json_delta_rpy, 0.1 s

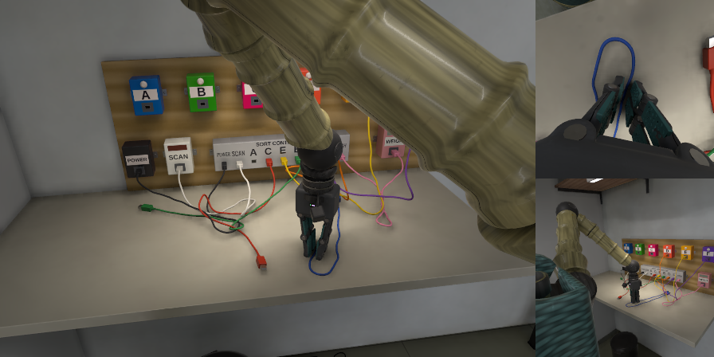R 333 -659 18, 0 0 -100, 94 -35 0, 15. Base. Camera 386 39 527, 6 -89 -44, -100 -6 -3

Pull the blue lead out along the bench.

{"arm": {"position": {"x": -0.2, "y": 0.4, "z": 0.0}, "grip": 0.07}}
